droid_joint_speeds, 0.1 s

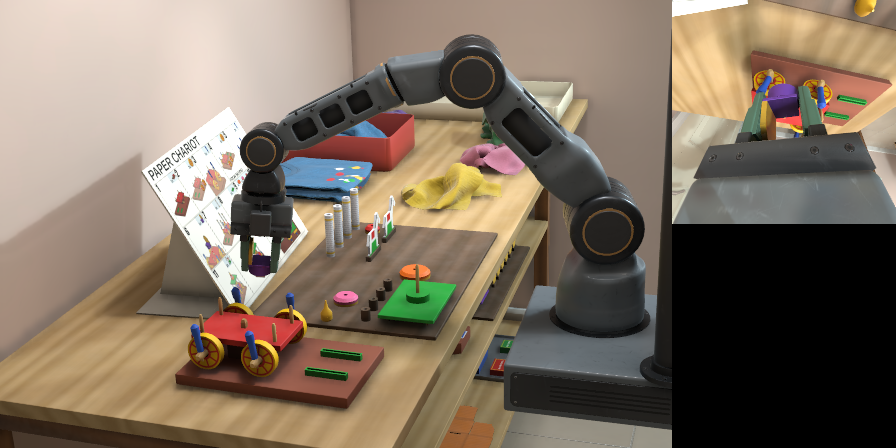R joints -14 33 82 6 59 83, 581 146 138, 8 11 -99, -94 -31 -11, 35. Torso joints 408. Base. Camera -94 1675 815, 31 -88 -35, -95 -32 -5

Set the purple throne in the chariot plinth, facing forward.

[-0.29, 0.20, -0.31, 0.16, 0.15, 0.83, 0.67, 0.000, 0.000, 0.000, 0.00]
